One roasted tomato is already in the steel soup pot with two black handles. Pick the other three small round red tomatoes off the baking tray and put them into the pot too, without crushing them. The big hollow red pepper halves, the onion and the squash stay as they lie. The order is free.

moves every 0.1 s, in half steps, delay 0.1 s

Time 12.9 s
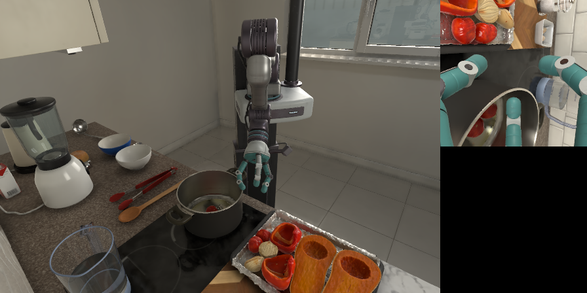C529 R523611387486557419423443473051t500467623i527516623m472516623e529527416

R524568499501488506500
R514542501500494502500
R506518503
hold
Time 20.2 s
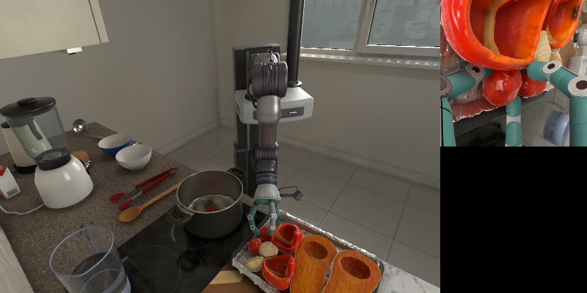C529 R527634372491562422426443464037t500473623i519511622m476514623e531542412

R497444526500504496500
R493424529499508494500
R485408529497512490500
R471400525497520486500
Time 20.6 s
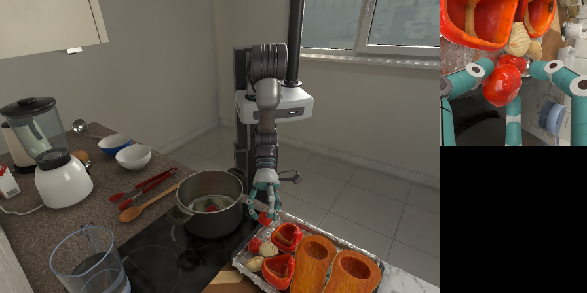C529 R526620377490562422422446468038t500473623i519511622m476514623e531528415

R459404524498524484500
R443428528496530483500i499499500m506496498
R428454533496534483500t500505499
R420476534496536485500
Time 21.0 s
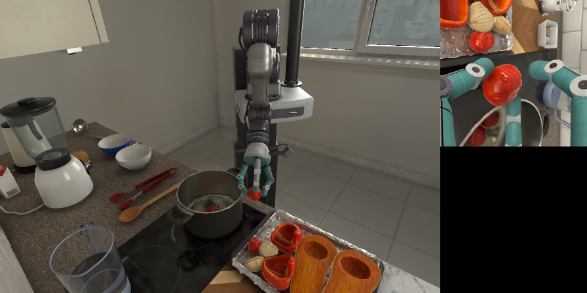C529 R516605383482562423411456486037t500473623i519511622m476514623e525513424

R418488534496536485500t500505498
R418498536497536486500t500504499i501501500m505497499
R418504536497536486500
R418508536497536488500t500503499
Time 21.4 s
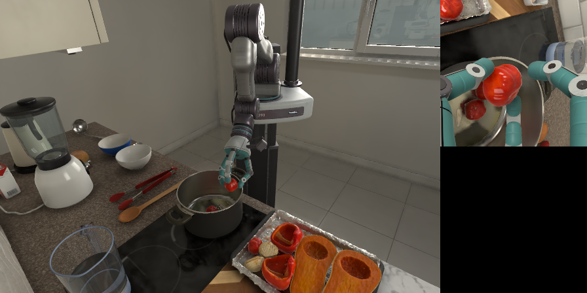C529 R500604390469563428407465509037t500474623i519511622m476514623e516511428

R418510536497534488500
R418512538497534490500
R420514538497532492500
R432514531499524494500
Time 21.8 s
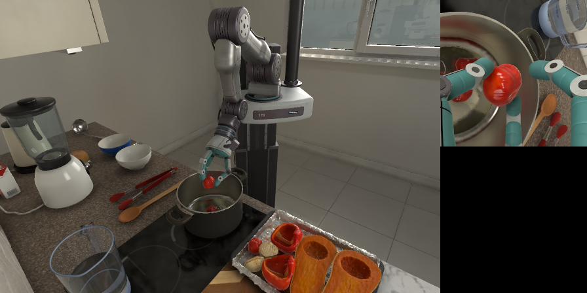C529 R484606396458564435409473532038t500473623i520511622m476514623e506513432

R451510523500516498500
R472506513500508500500
R489502507500504500500
hold
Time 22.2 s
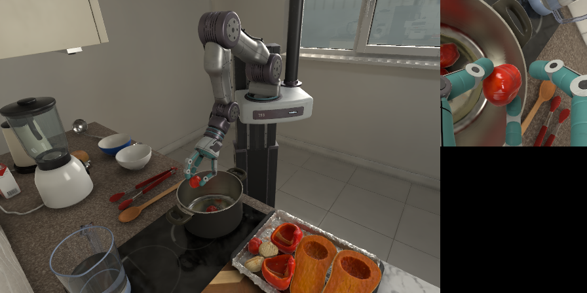C529 R477608399455564438411474539038t500473623i520511622m476514623e502514434

hold
hold
R500518500502502496500
R498540500505504492500
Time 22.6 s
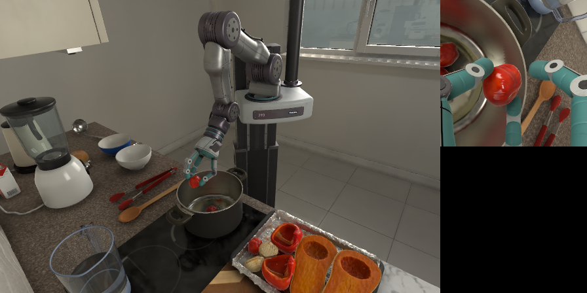C529 R477609399455565439411475539038t500473623i520511622m476514623e502515433

R498562500509504487500
R498576498512504485500
R498586498514504483500
R498586496516504484500
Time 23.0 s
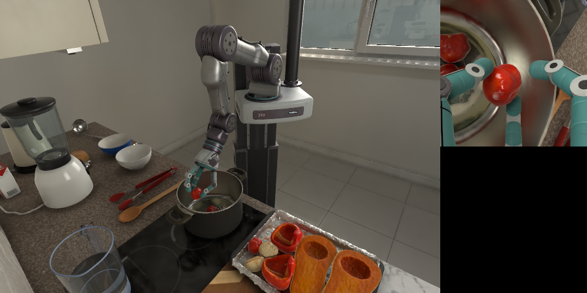C529 R477624399460573445410480540038t500473623i520511622m476514623e499525429

R498574498514502485500
R498558498511502489500
R498540498509500493500t500505499i499499500m505496498
R498528498507500495500m506496498
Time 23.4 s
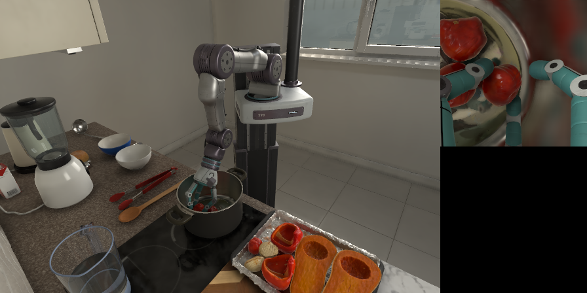C529 R476636398465581453410484540038t500473623i520511622m476514623e497534427

R500514500m505497498
Rt500504499i501500500m504497499
hold
Rm505497499
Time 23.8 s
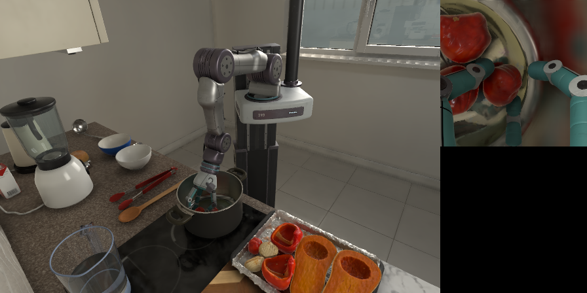C529 R476638398466582454409485540037t500474623i519511622m476514623e497535427

Rt500503499
Rt500502499m503498499
Rt500501500m500500499
Rt500498500i502501500m498501500
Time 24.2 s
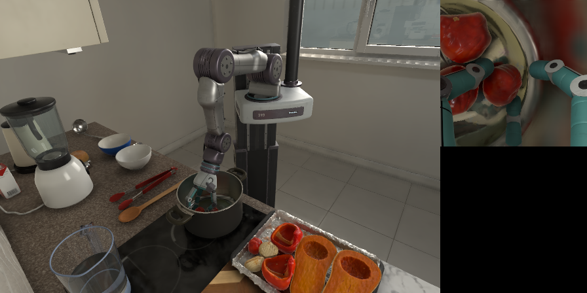C529 R476638398466582454409485540038t500473623i520511622m475514623e497535427

Rt500496500i504502500m496502500
R500490502t500493500i507504501m495503500
R502476502t500493500i507504501
R504452502t500497500i506503501m498501500
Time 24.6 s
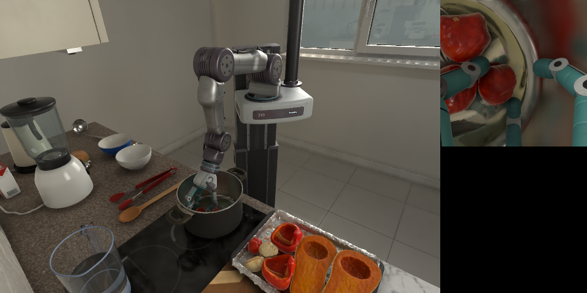C529 R476637398466582454409485540048t500468623i524514622m472516623e497534427

R510430503500498500500
R520414498498492504500
R531408489495486510500
R540416482490478515500
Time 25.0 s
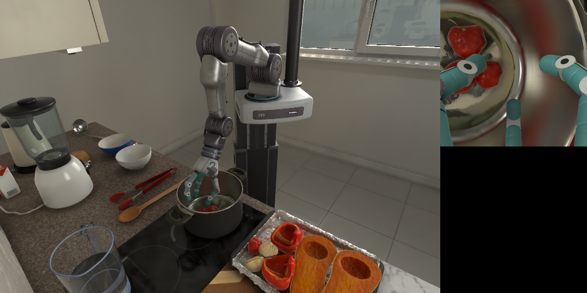C529 R480620398466580451408483535053t500466623i528516623m470517623e503518431

R545436479490474519500
R545454475490470523500
R545466473490470523500m501500500
R547474471488470523500
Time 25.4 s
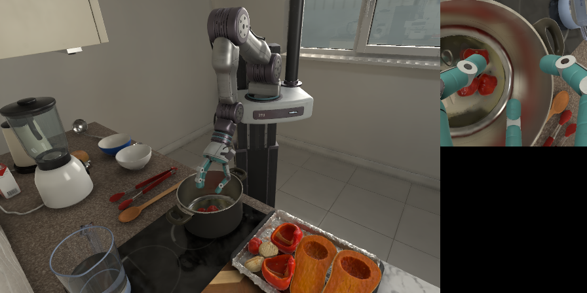C529 R489609393466571439406471518053t500466623i528516623m470517623e510512430

R550480469488470523500
R552486467487468525500
R554492465490468523500
R556496464493468523500
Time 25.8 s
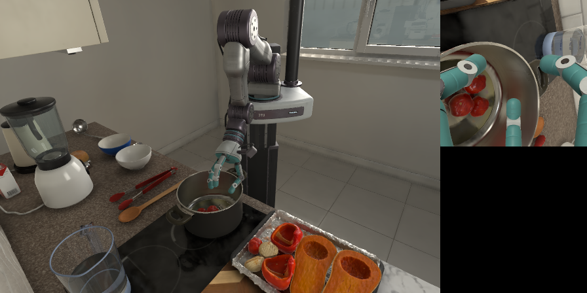C529 R499606386469560426410456502053t500466623i528516623m471517623e515515426

R559502460498468522500
R561510460502466520500
R561522460506466521500
R558536462506468521500
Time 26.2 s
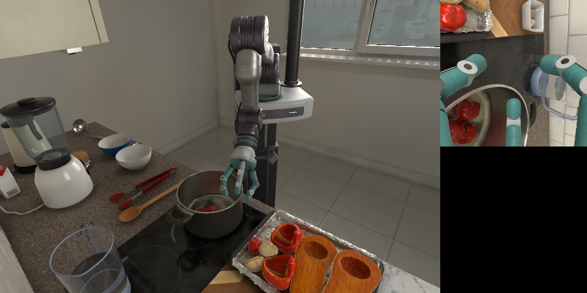C529 R511608378478557421420443481053t500466623i528516623m471517623e522519421

R554552465504470519500
R543556472503478514500
R530552481501486508500
R517536490502492504500
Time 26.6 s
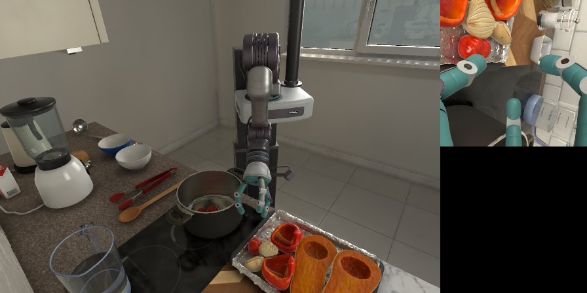C529 R520618372485557419430436468053t500466623i528516623m471517623e527530415

R508518499
R502504502
hold
hold
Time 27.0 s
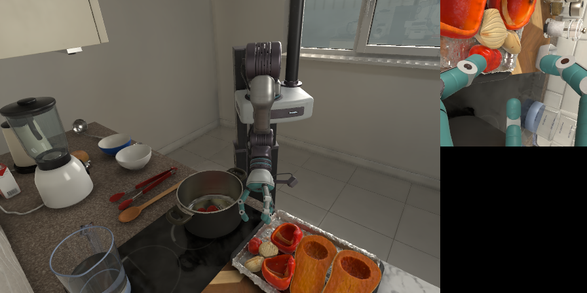C529 R521621371486557419432435466053t500466623i528516623m471517623e528532415

R497512494498502498500t500503499i497498499m504498499
R495528487498504496500t500507498i492495498m509495497
R494542479499504494500t500503499i497498499m504498499
R495548475501504494500t500499501i501501501m499501501
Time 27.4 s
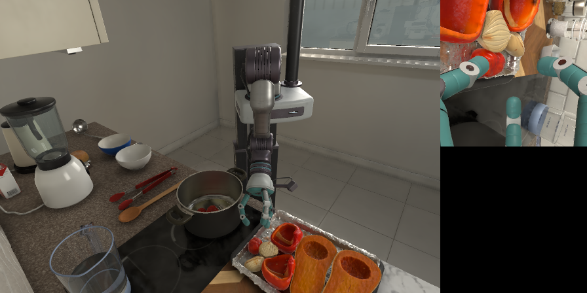C529 R520626369486557419429437468042t500471622i523513622m477514622e528537413

R495544475t500497501
R494536479500502498500t500498501
R496526485
R497518490
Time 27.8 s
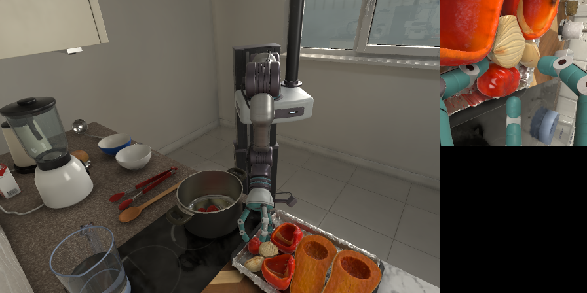C529 R520634364486557419428438469049t500468623i527515623m473516623e527544412

hold
R498502500
hold
hold
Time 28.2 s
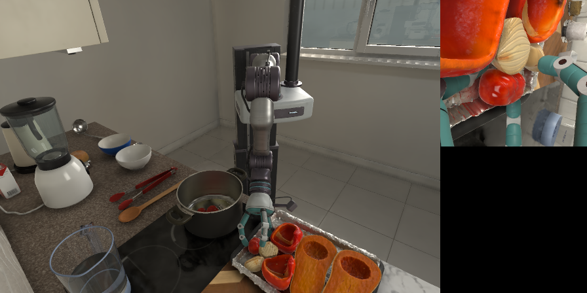C529 R519635363486557419428438469049t500468623i527515623m473516623e527546412

hold
Rt500512500i491495500m510494500
R500500502t500504499i496498499m505497499
Rt500504500i496498500m504498500
Rt500499499i496497500m500500499
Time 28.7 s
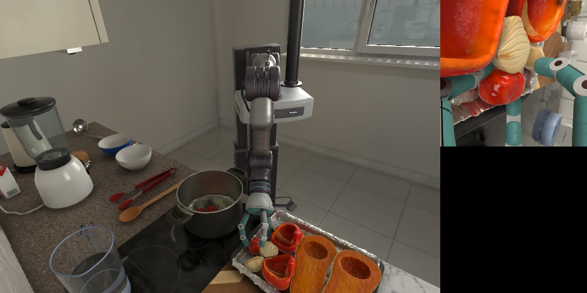C529 R519635363486557419428438469040t500473623i522513623m476514624e528546412

R498500502
hold
Rt500503500i498499499m505497499
Rt500506499i496498498m508495498
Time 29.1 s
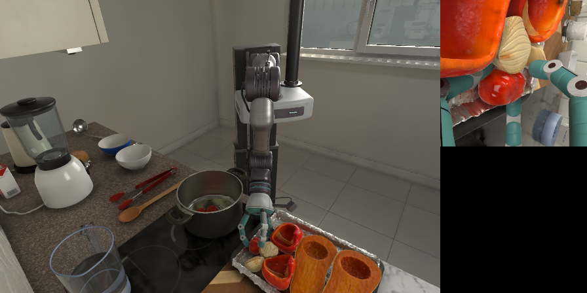C529 R519635363486557419428438469038t500472623i519511623m475514623e527546412

hold
hold
Ri498499499
hold
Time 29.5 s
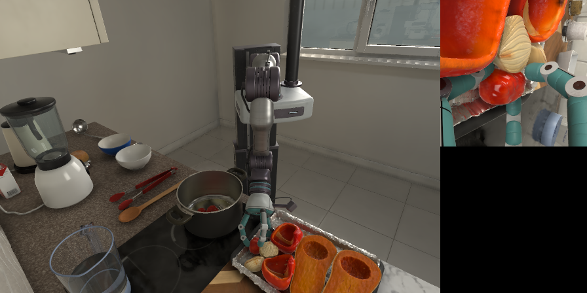C529 R519635363486557419428438469033t500474623i516509621m478513623e527546412

R500492504t500505499
R499482508
R501466512498502496500
R502450518499506492500
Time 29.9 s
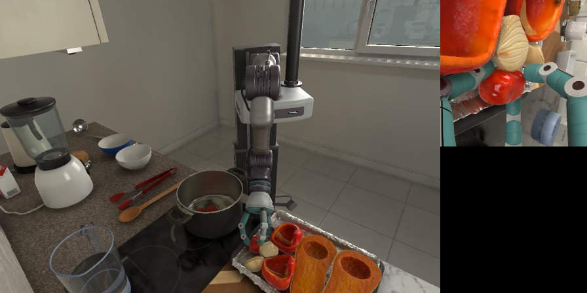C529 R519633364486557419428438469032t500474623i515509621m478513623e527543412

R502440518497510486500
R501438514496516477500
R499444510495520471500
R499450508493522467500
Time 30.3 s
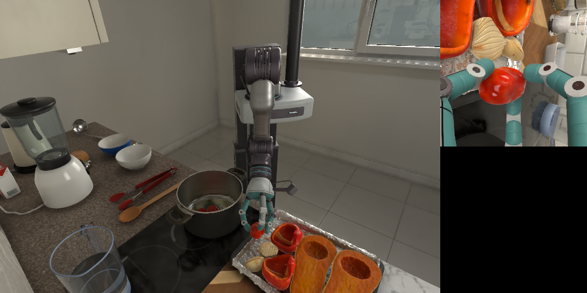C529 R520621367486557419418447476032t500474623i515508621m478513623e528531415

R499454506493524467500
R498456504493524467500
R493460507495524469500
R486464515495524469500
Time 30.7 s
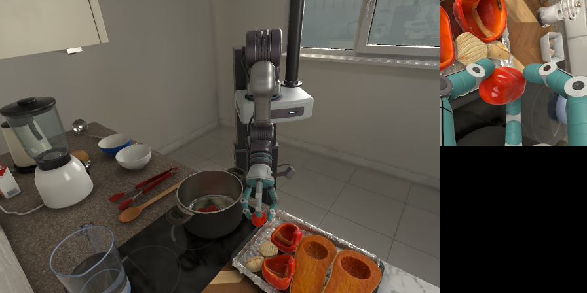C529 R520612368486557419406467493032t500474623i515508621m478513623e528522418

R482470522493526471500
R479478526493526471500
R477484528493526471500
R475488528493528471500
